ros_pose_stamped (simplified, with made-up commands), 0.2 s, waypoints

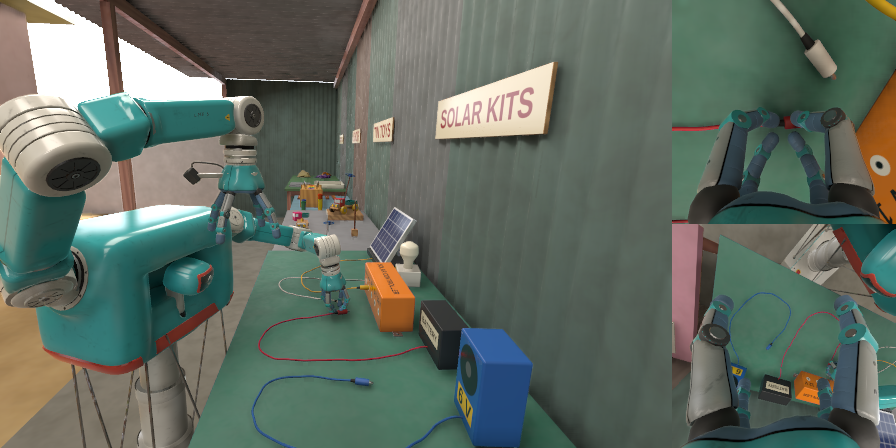R 333 -81 381, 0 0 -100, 0 100 0, 126, tips 0 -73 123, 72 0 123, 0 72 123, -72 0 123. L 398 350 26, 14 10 -99, 17 98 12, 23, tips 0 19 120, 16 0 120, 0 -17 120, -15 0 120. Base. Camera 705 -660 545, -29 93 -22, 95 30 2
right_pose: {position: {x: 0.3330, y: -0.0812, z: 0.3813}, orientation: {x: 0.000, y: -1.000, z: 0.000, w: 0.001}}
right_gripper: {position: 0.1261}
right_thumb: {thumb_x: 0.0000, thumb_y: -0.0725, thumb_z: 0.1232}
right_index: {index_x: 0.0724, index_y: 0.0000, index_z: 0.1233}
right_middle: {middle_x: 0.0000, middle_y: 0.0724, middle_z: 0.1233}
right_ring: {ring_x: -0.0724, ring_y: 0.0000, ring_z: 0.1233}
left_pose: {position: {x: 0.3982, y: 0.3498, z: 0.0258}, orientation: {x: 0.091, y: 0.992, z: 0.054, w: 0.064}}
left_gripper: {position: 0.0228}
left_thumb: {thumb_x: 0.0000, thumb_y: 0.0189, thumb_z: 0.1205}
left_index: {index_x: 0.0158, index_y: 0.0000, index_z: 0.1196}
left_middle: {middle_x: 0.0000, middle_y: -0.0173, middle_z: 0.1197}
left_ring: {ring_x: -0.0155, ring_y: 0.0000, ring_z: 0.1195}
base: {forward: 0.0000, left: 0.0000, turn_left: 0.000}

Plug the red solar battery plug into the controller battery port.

right_pose: {position: {x: 0.3327, y: -0.0811, z: 0.3814}, orientation: {x: 0.000, y: -1.000, z: 0.000, w: 0.000}}
left_pose: {position: {x: 0.3981, y: 0.3496, z: 0.0213}, orientation: {x: 0.092, y: 0.992, z: 0.054, w: 0.065}}
left_gripper: {position: 0.0195}
left_thumb: {thumb_x: 0.0000, thumb_y: 0.0189, thumb_z: 0.1208}
left_index: {index_x: 0.0175, index_y: 0.0000, index_z: 0.1206}
left_middle: {middle_x: 0.0000, middle_y: -0.0183, middle_z: 0.1198}
left_ring: {ring_x: -0.0172, ring_y: 0.0000, ring_z: 0.1205}
base: {forward: -0.0001, left: 0.0000, turn_left: 0.000}
